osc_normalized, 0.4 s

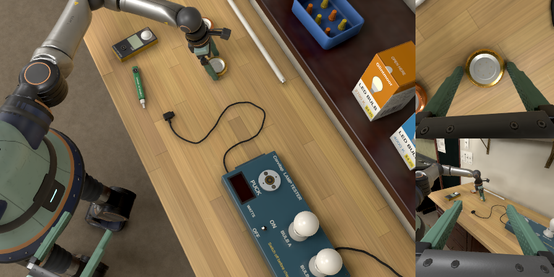R 334 -74 348, 9 98 -16, 100 -8 3, 80. L 397 557 17, 31 10 -95, 28 -96 0, 80. Camera 602 -161 1167, -12 38 -92, 95 31 1

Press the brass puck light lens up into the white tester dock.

[0.000, 0.000, 0.000, 0.000, 0.000, 0.000, -1.00, -0.001, 0.002, -0.003, 0.000, 0.000, 0.000, 0.11]
